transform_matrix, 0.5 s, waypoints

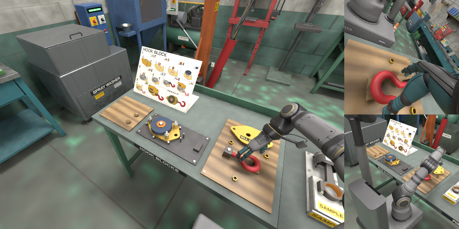R 440 96 61, 5 -5 -100, -73 68 -7, 81, tips 12 -10 103, 18 88 105, 3 89 105. Base. Camera 9 202 589, 61 38 -70, 53 -85 0
matrix: -0.677 -0.734 0.047 0.440 -0.736 0.675 -0.048 0.096 0.004 -0.067 -0.998 0.061; gripper: 0.081; thumb: 0.012 -0.010 0.103; index: 0.018 0.088 0.105; middle: 0.003 0.089 0.105
base: 0.000 0.000 0.000

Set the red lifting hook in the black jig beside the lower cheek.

matrix: -0.678 -0.734 0.046 0.443 -0.736 0.676 -0.048 0.093 0.004 -0.066 -0.998 0.025; thumb: 0.013 -0.010 0.103; index: 0.017 0.088 0.105
